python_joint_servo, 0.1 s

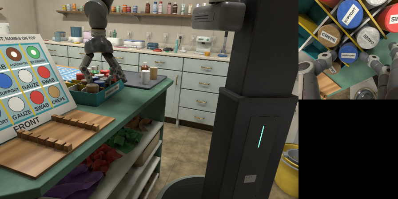R joints -78 54 -2 98 -5 32 136, 189 541 888, 0 0 -100, 34 -94 0, 53, tips 0 -39 176, 30 99 175, 0 37 178, -30 103 173. Torso joints 911. Base. Camera -705 506 1109, 93 -19 -33, -19 -98 5
arm.servo_j([-1.365, 0.940, -0.036, 1.712, -0.085, 0.566, 2.370])
arm.gripper.move(0.053)
arm.move_thumb(0.000, -0.039, 0.176)
arm.move_index(0.030, 0.099, 0.175)
arm.move_middle(0.000, 0.037, 0.178)
arm.move_ring(-0.030, 0.103, 0.173)
torso.move(0.911)
base.move(0.000, 0.000, 0.000)

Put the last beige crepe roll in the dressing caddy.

arm.servo_j([-1.365, 0.939, -0.036, 1.712, -0.085, 0.567, 2.370])
arm.gripper.move(0.054)
arm.move_thumb(0.000, -0.040, 0.176)
arm.move_index(0.030, 0.120, 0.161)
arm.move_ring(-0.030, 0.116, 0.164)
